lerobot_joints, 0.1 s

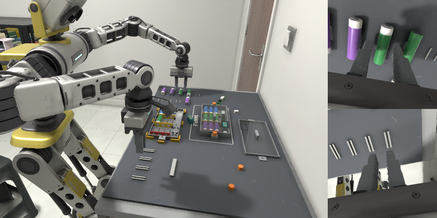R joints 123 73 -119 121 -80 88 -125, 360 -309 120, 0 0 -100, -17 -98 -1, 15. L joints 106 47 -123 80 -75 71 108, 512 317 38, 0 0 -100, 98 -17 0, 32. Torso joints 383. Base. Camera 421 -857 516, 0 89 -45, 100 0 1
{"right_j1.pos": 123.5, "right_j2.pos": 72.7, "right_j3.pos": -119.2, "right_j4.pos": 120.7, "right_j5.pos": -80.2, "right_j6.pos": 87.5, "right_j7.pos": -124.7, "right_grip.pos": 13, "left_j1.pos": 105.7, "left_j2.pos": 46.7, "left_j3.pos": -123.0, "left_j4.pos": 80.2, "left_j5.pos": -75.1, "left_j6.pos": 71.4, "left_j7.pos": 107.8, "left_grip.pos": 29, "t1.pos": 382.9, "forward.pos": 0.0, "left.pos": 0.0, "turn_left.pos": 0.0}

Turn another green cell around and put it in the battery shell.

{"right_j1.pos": 123.5, "right_j2.pos": 72.7, "right_j3.pos": -119.2, "right_j4.pos": 120.7, "right_j5.pos": -80.2, "right_j6.pos": 87.5, "right_j7.pos": -124.7, "right_grip.pos": 13, "left_j1.pos": 104.5, "left_j2.pos": 46.6, "left_j3.pos": -123.1, "left_j4.pos": 79.9, "left_j5.pos": -75.6, "left_j6.pos": 70.2, "left_j7.pos": 108.0, "left_grip.pos": 29, "t1.pos": 382.9, "forward.pos": -0.2, "left.pos": 0.0, "turn_left.pos": 0.0}
